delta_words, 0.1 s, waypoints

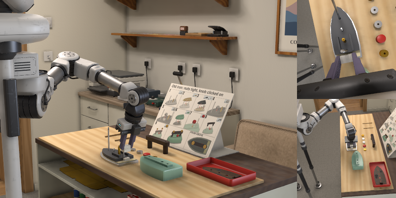R -89 492 1762, -22 93 30, 81 0 59, 30. Base. Camera 580, 0 17 99, 100 0 0

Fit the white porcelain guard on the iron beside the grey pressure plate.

R down 7 tipaway 0 close 8 B500500500
